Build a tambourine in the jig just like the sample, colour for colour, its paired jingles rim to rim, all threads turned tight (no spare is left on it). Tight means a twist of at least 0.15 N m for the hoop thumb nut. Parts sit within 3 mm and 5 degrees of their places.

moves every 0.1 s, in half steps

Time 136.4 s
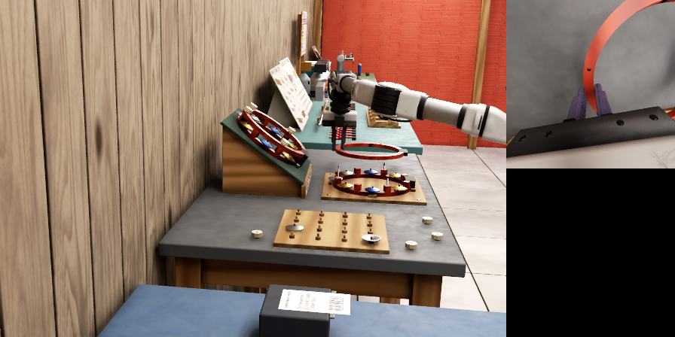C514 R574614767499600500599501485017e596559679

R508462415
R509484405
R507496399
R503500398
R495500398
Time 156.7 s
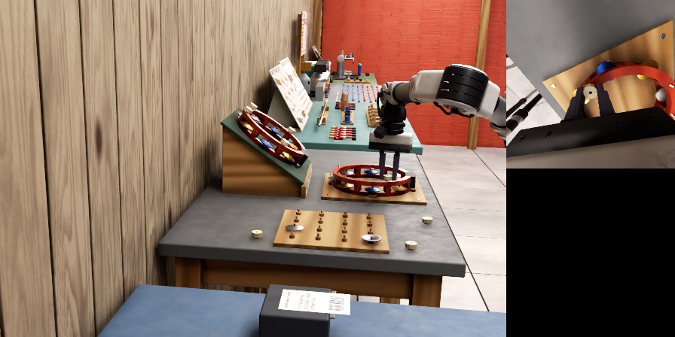C514 R597615672500600500406500534023e614542584

R500500500500568500500
R500502500498600500500
R500502500498612500500e487540493
R500502500500614500500
R500502500500612500500
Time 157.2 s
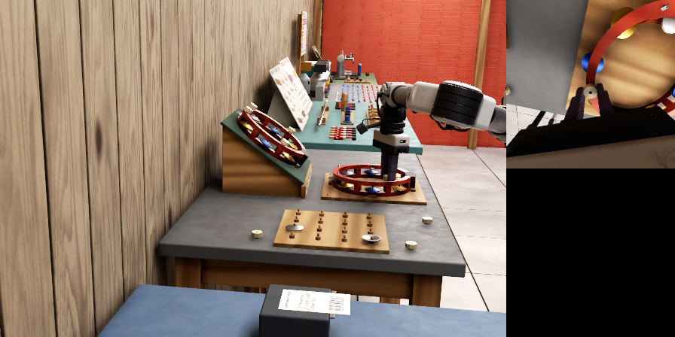C514 R597615671500600500474500597023e611550583

R500502500500612500500
R500502500500612500500e492540495
R500502500500612502500
R500502500500612502500
R500502502500614500500
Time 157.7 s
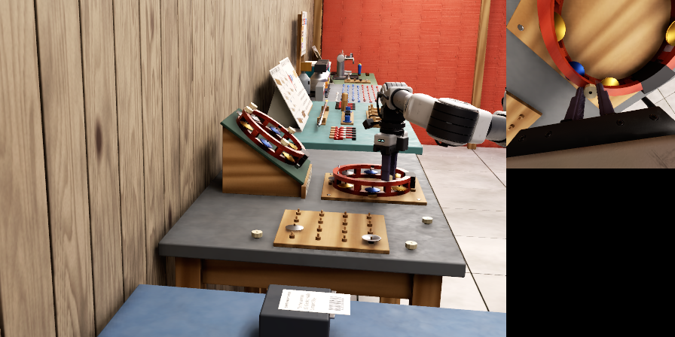C514 R597615671500600500570500571023e610559582

R500502502498614500500
R500502502498612502500
R500502500500612502500
R500502500500614502500e496534498
R500502500500614502500
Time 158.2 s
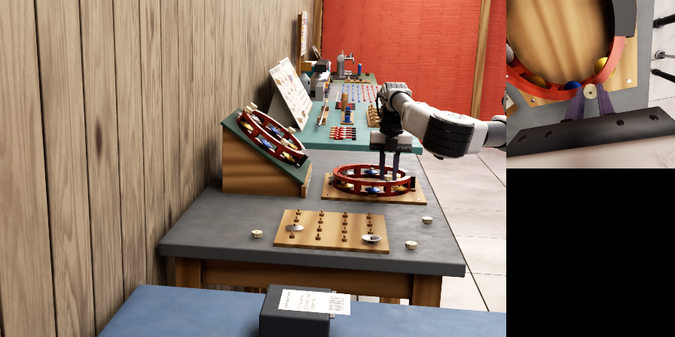C514 R597615671500600500597500474023e608566582

R500502502500612502500
R500502500500612502500
R500502500500612502500e504488498
R500502500500612502500
R502502500498612502500
